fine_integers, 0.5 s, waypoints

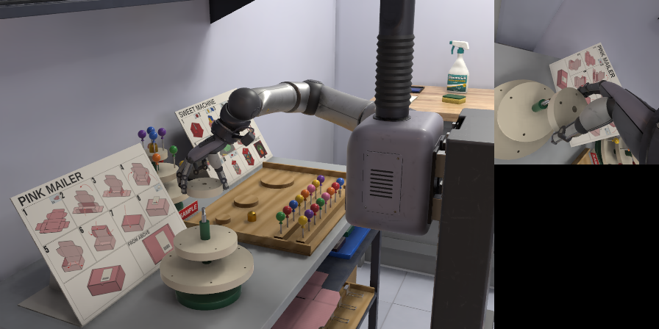R 437 58 242, 0 0 -100, 85 53 0, 76, tips 12 -8 104, 20 81 105, 5 81 105, -8 36 46. Base. Camera -163 1025 676, 43 -84 -32, -90 -44 -3
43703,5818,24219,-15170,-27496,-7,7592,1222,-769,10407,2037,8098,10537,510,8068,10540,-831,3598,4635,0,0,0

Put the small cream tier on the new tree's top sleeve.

42368,8842,24432,-15045,-27546,-18,6060,1275,1724,10720,1908,6714,10635,518,6652,10428,-827,3554,4669,-29,5,1
